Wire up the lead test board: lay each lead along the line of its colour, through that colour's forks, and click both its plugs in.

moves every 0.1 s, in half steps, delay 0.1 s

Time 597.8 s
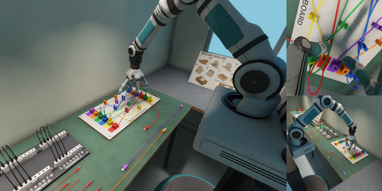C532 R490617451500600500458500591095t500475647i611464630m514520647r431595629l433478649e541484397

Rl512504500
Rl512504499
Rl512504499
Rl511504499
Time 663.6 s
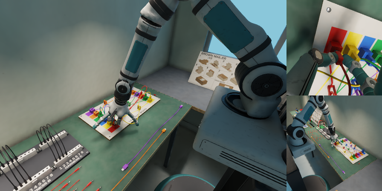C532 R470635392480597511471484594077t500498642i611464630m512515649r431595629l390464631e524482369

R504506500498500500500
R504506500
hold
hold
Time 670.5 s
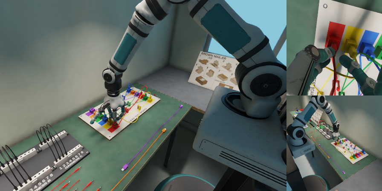C532 R468630394500600500479500598080t500489647i611464630m509513647r431595629l487496647e523484372

Rm496495500
hold
hold
hold
hold
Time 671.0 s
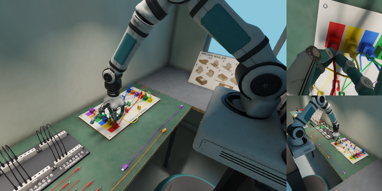C532 R468630394500600500479500598075t500490647i611464630m505507647r431595629l489497648e523484372

R504500500
R504504498
R504508498
R502508500
R502508500m499499499l504501498
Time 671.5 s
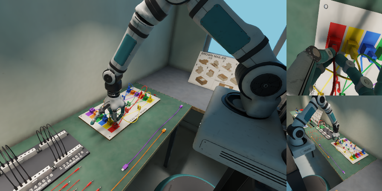C532 R468631394500600500479500598075t500490647i611464630m505507647r431595629l490497647e523485372

R504512500m498498499l506501498
R504514500m498497498l507501497
R502514500m497497498l508501497
R502514500m495497497
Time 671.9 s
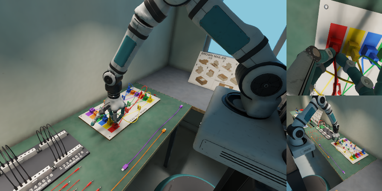C532 R468632394500600500479500598076t500490647i611464630m506507647r431595629l492497647e522486372

R502516500m493497497l507502497
R502518500
hold
hold
R502508502m497499499l499501500
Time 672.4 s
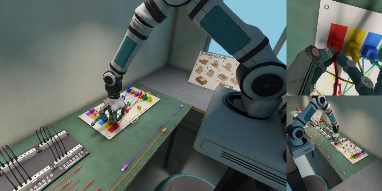C532 R468633394500600500479500598077t500488648i611464630m506507647r431595629l493497647e522486372

R502500502m495499498l498501500
R502498502m494498498
Rm493497497
Rm494496496l501501500
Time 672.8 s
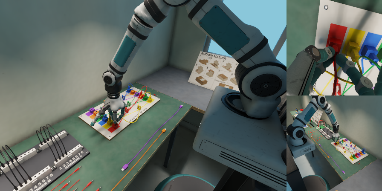C532 R468632394500600500479500598076t500488648i611464630m504508647r431595629l491498647e522486372

Rm495495496l502501500
Rt500493499m506508501l491497501
Rt500487498m507507501
Rt500485499m507507501l491497501
Rm507507500l491497500
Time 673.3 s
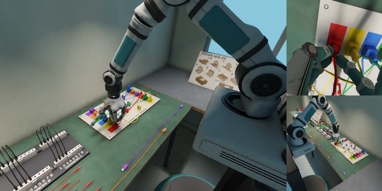C532 R468633394500600500479500598083t500482647i611464630m506512647r431595629l486496647e522486372

Rm506507500l491496500
Rl491496499
hold
Rm503503501
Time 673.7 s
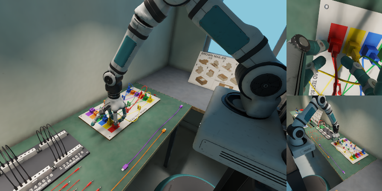C532 R468633394500600500479500598095t500472646i611464630m512517646r431595629l476492647e522486372

hold
hold
R500492500
R500484500
R502470502
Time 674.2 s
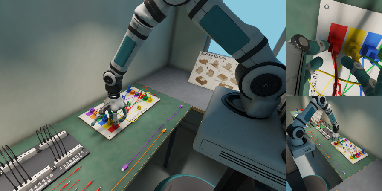C532 R468632394500600500479500598095t500472646i611464630m512518646r431595629l473491646e522485372

R504458502
R504440500m501501500
R504426498
R502420500
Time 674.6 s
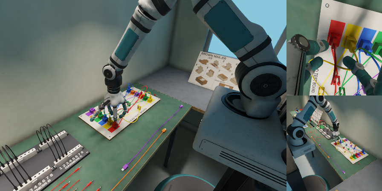C532 R468623394500600500479500598097t500472646i611464630m514520647r431595629l473491646e527480370

R502426500
R502454500
R502484500
hold
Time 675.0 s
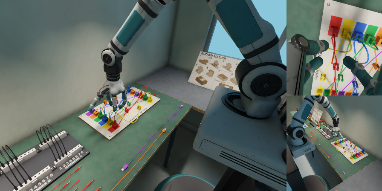C532 R468609394500600500479500598097t500472646i611464630m514520646r431595629l473491646e534472368

hold
R504498500t500508500m503504499r500499500l494498500
Rm504505500r506491508l490497502
Rm507510503l488496503
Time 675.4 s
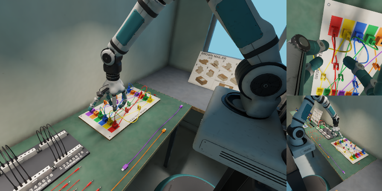C532 R468609394500600500479500598097t500473646i611464630m515520646r431595629l472491646e534472368

Rt500502500m507510503r507491508l488496503
Rm507510503r507491507l488496502
Rm508510502r507490506l488496501
Rm508510502r507490506l488496501
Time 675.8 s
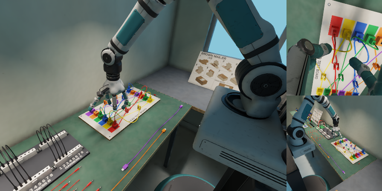C532 R468609394500600500479500598093t500480646i611464630m522531649r439585639l457486650e534472368

Rm508510501r507490505l488496500
Rm508511501r507490505l487496500
Rm508511500r508490504l487496499
Rm508511500r508490504l487496499
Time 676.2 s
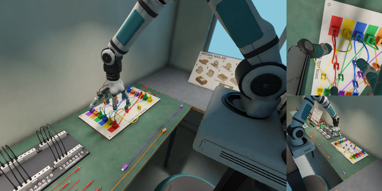C532 R468609394500600500479500598093t500480646i611464630m532543651r447572645l443481650e534472367

Rm508511499r508489503l487496498
R508498503m508511498r507489503l488496497
R529502515500494500500m508511498r507489502l488496497
R555506530500486500500m508511497r508489501l488496496
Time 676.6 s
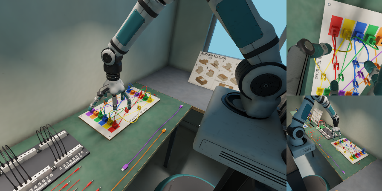C532 R469609394500600500479500598093t500480647i611464630m541556650r457560650l428476649e534472368

R578508542500480500500m507511496r508489501l488496496
R589508552500476500500m507511496r508489500l488496495
R595510552498474500500m507510495r508490500l488496495
R597512552498474500500m508510495r508490499l488496494
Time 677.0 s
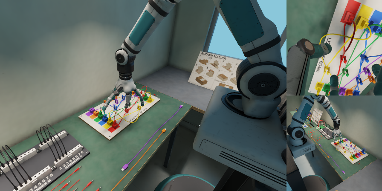C532 R484611402500600500466500594094t500479647i611464630m550570647r466547651l413472644e540469372

R595514554500474500500m508510494r507491499l489496494
R595512554500474500500m507510494r506491499l489496493
R595514554500474498500m507510493r505492499l489497492
R593516554500474498500m507509492r505493499l491497493
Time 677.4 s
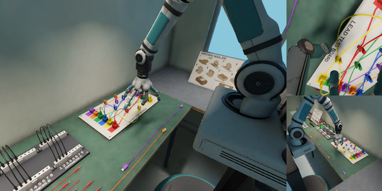C532 R504614414500600498448501585094t500479647i611464630m559582640r474536650l399467637e549467379

R593516554500474498500m507509492r505493499l493498495
R593516556500472498500m505507493r505494499
R593516556500472498500r505494499l497499498
R591516556500474498500m502503498r505494499
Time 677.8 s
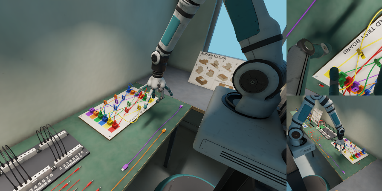C532 R525618426501600498431502573096t500479647i611464630m567592631r480527649l390464630e556467387

R591516554500474498500r505493499
R593516556500472498500r505493499
R593516556500472498500r504494499
R591516554500472498500
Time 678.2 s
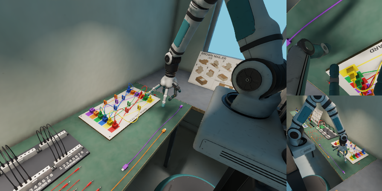C532 R545621438502600497418503557093t500479647i611464630m569595629r486520648l388464629e565469396

R591516554500472498500
R591518554500474498500
R584530547500476498500
R570542538502478498500
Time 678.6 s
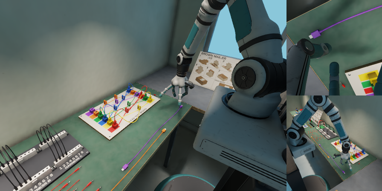C532 R565626450503600497408504539090t500479647i611464630m569595629r488516647l388464629e574474404

R540550518502486498500
R510550501500494498500
R498530496
R498508498502500500500
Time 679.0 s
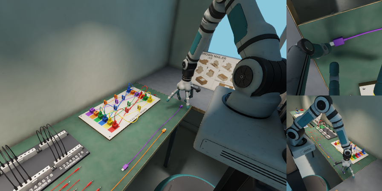C532 R574636455503600497404504528090t500479647i611464630m569595629r488516647l388464629e578482413

hold
R500498496
hold
hold
